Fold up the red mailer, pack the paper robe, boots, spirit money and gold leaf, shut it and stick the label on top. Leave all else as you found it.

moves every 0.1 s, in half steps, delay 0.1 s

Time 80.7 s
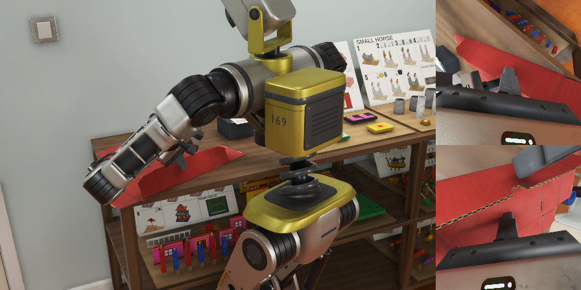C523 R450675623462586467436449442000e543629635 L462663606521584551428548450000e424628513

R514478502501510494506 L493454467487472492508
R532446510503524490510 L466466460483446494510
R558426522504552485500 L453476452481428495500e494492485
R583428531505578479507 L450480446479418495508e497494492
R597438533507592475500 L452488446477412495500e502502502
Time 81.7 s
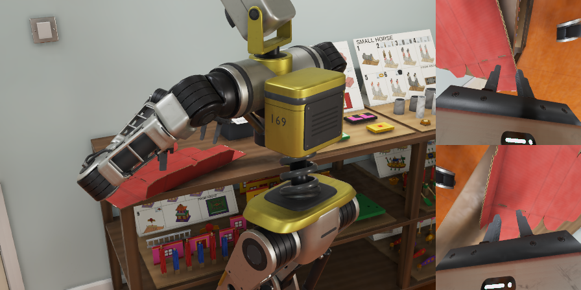C523 R484652631478597509408476531032e561625643 L447651583485596522527526407033e421624512

R576504494505564481500e512482513 L481504462483440496500e493488507
R550502495502542486500e505492505 L489502475490462499500e492488503
R524502497501520492500e501494504 L492500489494482501500e494488501
R508502499499506496503 L497500496498494500503
hold
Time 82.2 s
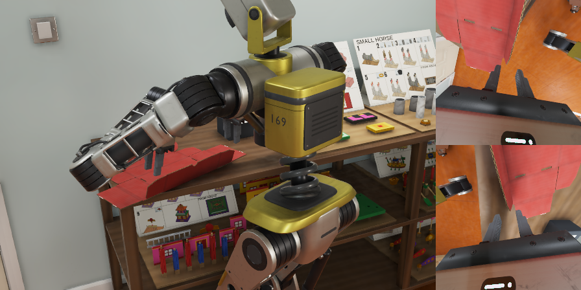C523 R501652630499598519432485572033e565619646 L442652574481598502568514428033e418620514

R500500500500500500500
hold
hold
hold
R500512502 L500514502
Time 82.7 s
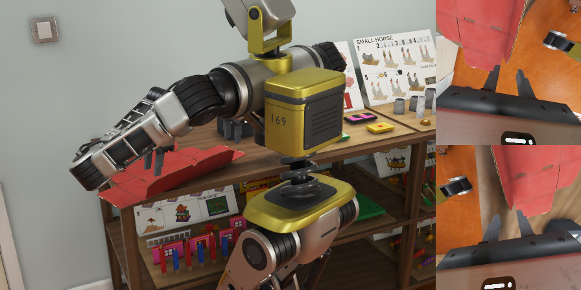C523 R501652630499598519432486572036e565619646 L442652574481598502568514428036e418620514

R503528504500502500492 L501528506500500500492
R501544508 L499542510
R494552513498502500482 L494550513500502498490
R486548518498502498500 L486548516497502496500
R483538521495500497480 L480538519495500497497
